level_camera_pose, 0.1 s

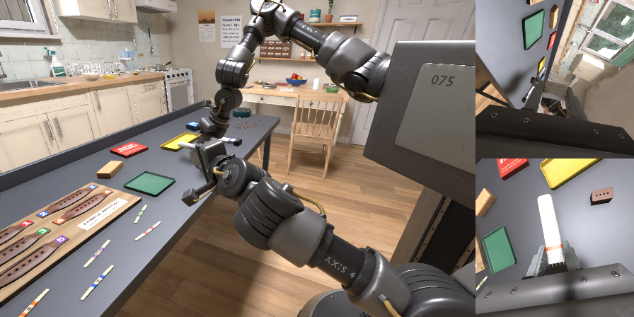R -123 331 760, -47 87 14, 57 18 80, 31. L -94 247 507, -54 16 82, -24 -97 4, 39. Camera 401, 1 44 90, 100 -2 0
R469583440453587514557518580031 L476562377446516582476403504039

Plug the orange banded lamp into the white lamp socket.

R468581432449586499556533576000 L475561377443518580466406497000
